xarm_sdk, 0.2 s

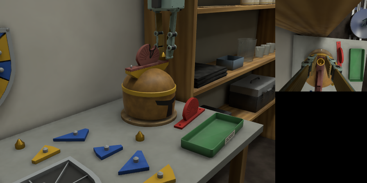R 703 436 238, 1 0 -100, -100 5 -1, 33. Camera 49 1241 420, 68 -67 -32, -71 -71 -3
arm.set_servo_cartesian([703.4, 436.4, 238.5, -179.6, 0.2, -92.9])
arm.set_gripper_position(159)

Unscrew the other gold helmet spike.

arm.set_servo_cartesian([700.0, 437.4, 238.5, -180.3, 0.1, -113.4])
